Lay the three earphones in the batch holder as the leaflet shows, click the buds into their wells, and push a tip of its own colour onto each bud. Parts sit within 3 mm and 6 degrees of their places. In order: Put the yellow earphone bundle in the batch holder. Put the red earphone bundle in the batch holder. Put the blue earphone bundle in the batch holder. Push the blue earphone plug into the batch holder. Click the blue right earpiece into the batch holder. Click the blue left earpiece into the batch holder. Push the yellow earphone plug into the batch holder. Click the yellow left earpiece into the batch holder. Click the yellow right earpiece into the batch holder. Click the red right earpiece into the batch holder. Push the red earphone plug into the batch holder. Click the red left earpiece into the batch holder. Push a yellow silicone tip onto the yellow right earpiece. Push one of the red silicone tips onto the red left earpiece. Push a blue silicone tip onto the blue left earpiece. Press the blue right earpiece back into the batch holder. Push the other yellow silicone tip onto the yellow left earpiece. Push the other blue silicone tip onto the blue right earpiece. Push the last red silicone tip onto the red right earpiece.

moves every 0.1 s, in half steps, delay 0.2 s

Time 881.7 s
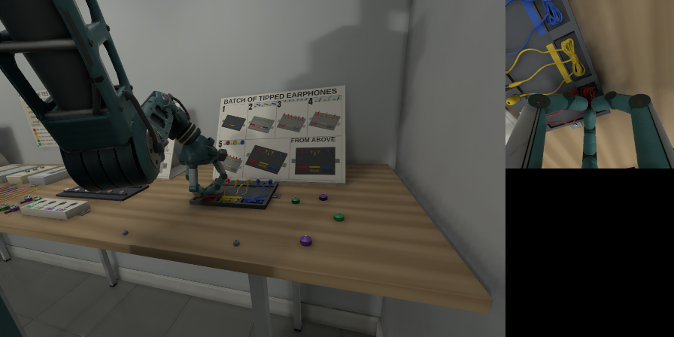C517 R461558390500600501406500466009t500488637i511506636m489507637e455512319

R480468526500520500500
R478486528498520500500
R486496518498514500500
R496500507
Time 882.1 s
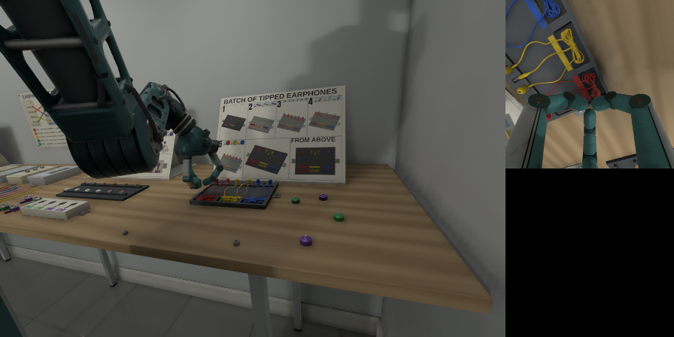C517 R458553394500600501403500476009t500488637i511506636m489507637e453509324

R500500500
hold
hold
hold
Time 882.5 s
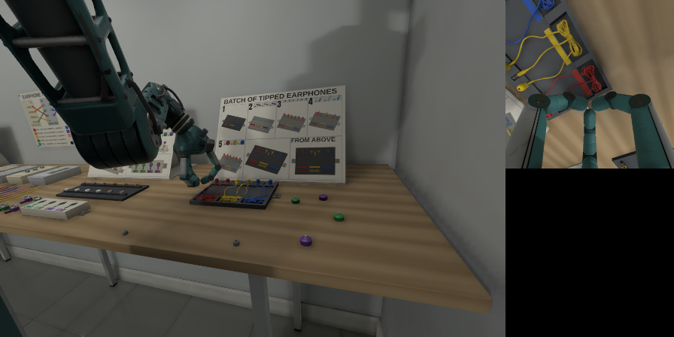C517 R457553395499600500402500480009t500488637i511506636m489507637e452507328

hold
R484518496481500505500t500494500i505503501m496502500
R471536491464500511500t500493500i506504501m495503500
R475540492470500510500i505503500
R489536497
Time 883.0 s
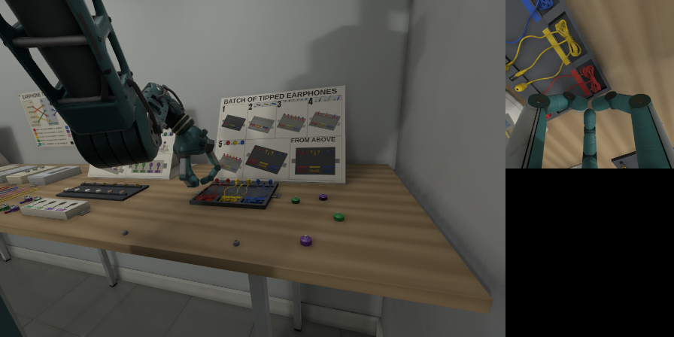C517 R456554395498600496402497480010t500486637i511507636m488507637e452506330

R498522499
R500508498
R501500496
R502500493
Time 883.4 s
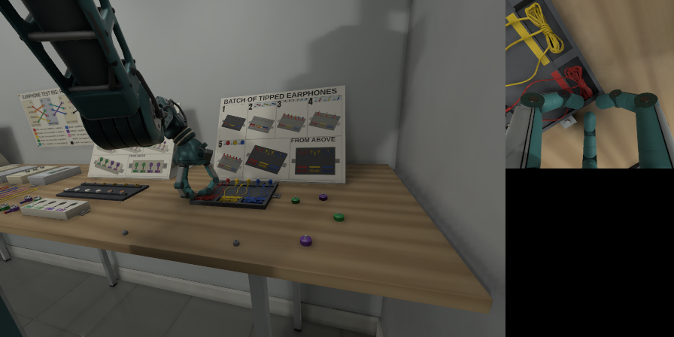C517 R452561393494598482402490481021t500481637i516509636m484509637e451502335

hold
R503502495
R502500493t500499500
R502500493
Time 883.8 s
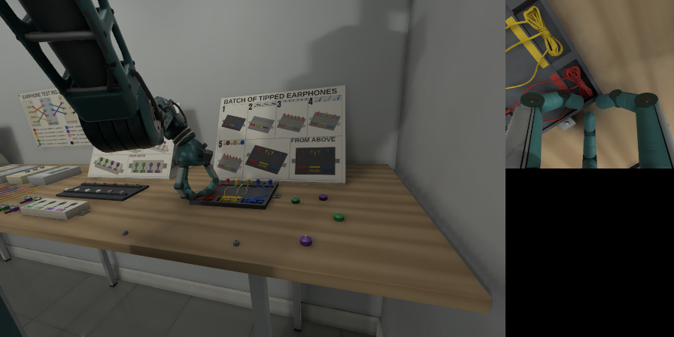C517 R452561393494598482402491481021t500481637i516509636m484509637e451502334

hold
hold
hold
hold
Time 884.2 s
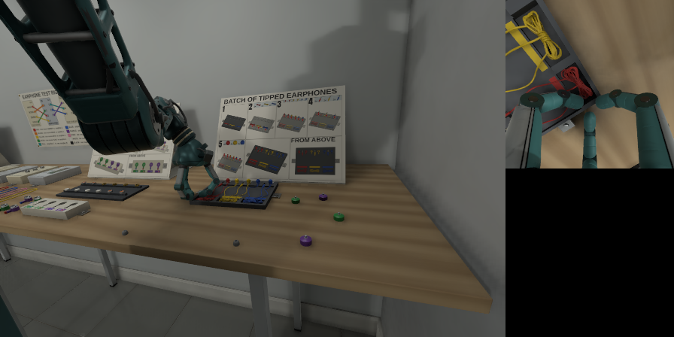C517 R453561391494598482402491481021t500481636i516509636m484509637e451503333

R500498502
R500494502
R500490502
R500488502
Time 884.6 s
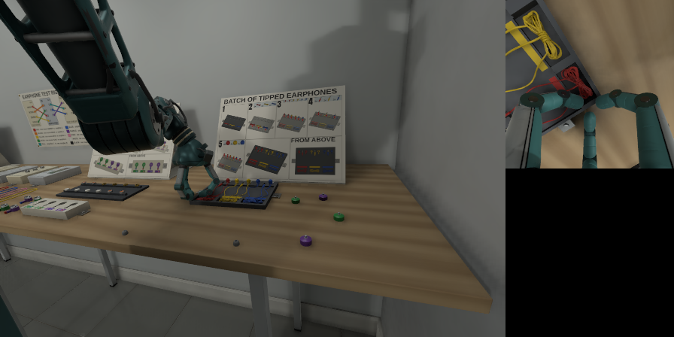C517 R453561392494598482402491481022t500481636i516509636m484509637e451503334

R500486500
hold
hold
R500500500
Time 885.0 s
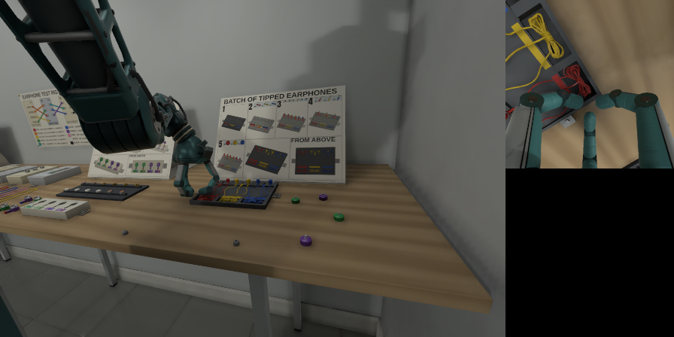C517 R453559392494598482402490481022t500480636i516509636m484509637e451503334

hold
hold
R514498498504500499500t500497500i504502500m496502500
R528496497506500499500
R536498495506500499500t500497500
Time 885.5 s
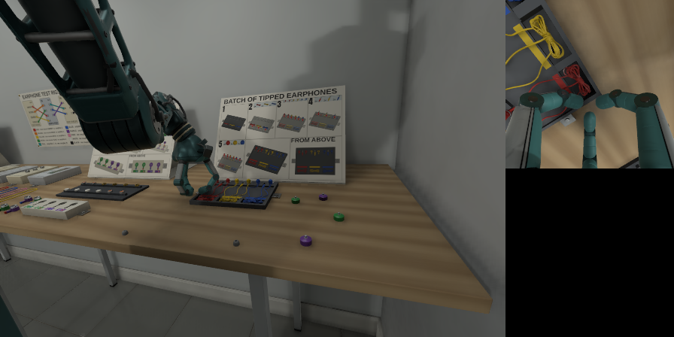C517 R453559392494598482402490481022t500480636i516509636m484509637e451503334

R533502493
R528506495
R520506497
R512510497
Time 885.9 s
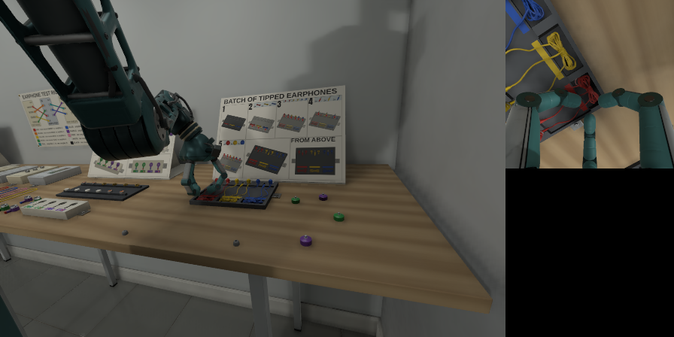C517 R459558391495599486402492480030t500477636i520511636m480512637e454505331

R505510497
R501510498
R500508500
hold
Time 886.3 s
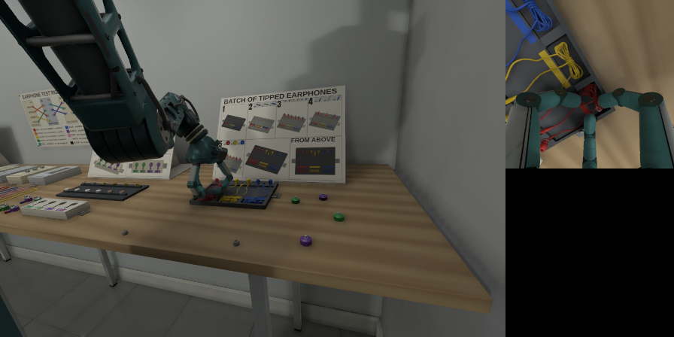C517 R462560391495599486402492480030t500477636i520512636m480512637e455506330

hold
hold
R500502500
hold
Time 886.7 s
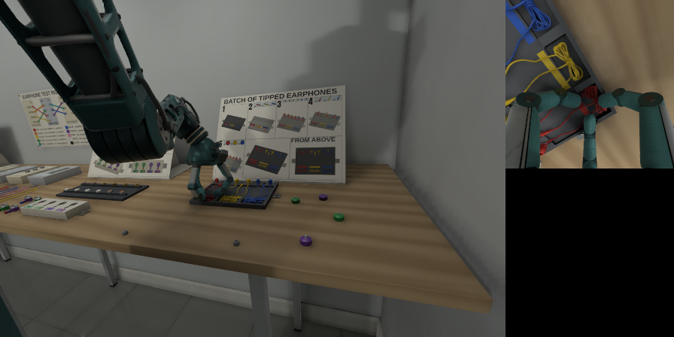C517 R462561391495599486402492480030t500477636i520512636m480512637e455506330

hold
hold
R500500502500496500500
R499500502500494500500
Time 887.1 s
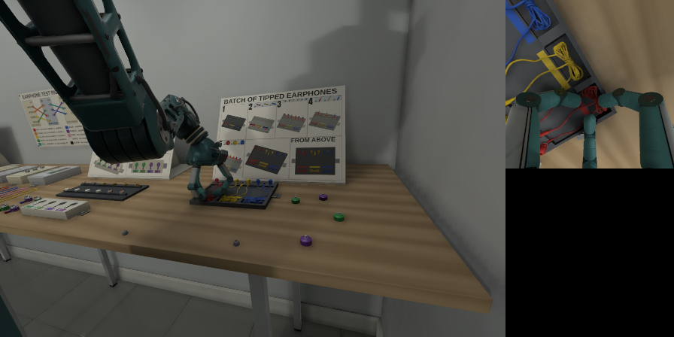C517 R462561391495599486402492480030t500477636i520512636m480512636e455506330

R499500502500494500500
R499500502498494500500
hold
R499502502500498500500
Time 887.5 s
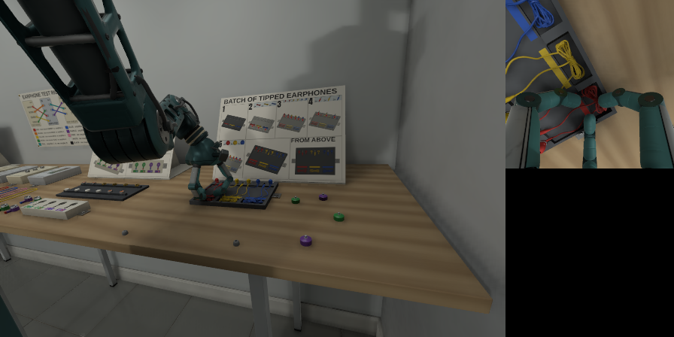C517 R462561391495599486403492477030t500477636i520512636m480511636e455506330

hold
Rm499501501
Rm498501501
hold
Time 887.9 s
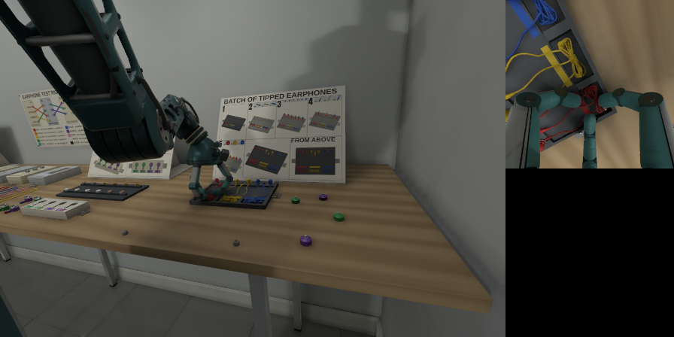C517 R462561391495599485403492475029t500477636i520512636m481511636e455506330

R500500500
R500498500
R500496500m498501501
R500492500m498501501
R500488500m500500501
R500484498500502500500m501500500
